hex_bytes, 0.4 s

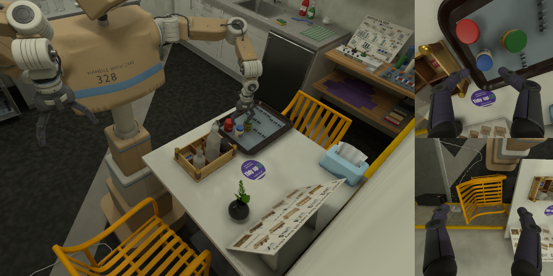R -363 541 530, 0 100 0, 77 0 64, 126, tips 0 -74 146, 0 74 147. L 231 874 970, 0 100 0, 95 0 32, 54, tips 0 36 146, 0 -35 146. Base. Camera 1947, 5 72 69, 100 -6 0

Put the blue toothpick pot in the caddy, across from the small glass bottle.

80080080080080080000080080080080080080081C80D979800800800922800800800800800800800800800
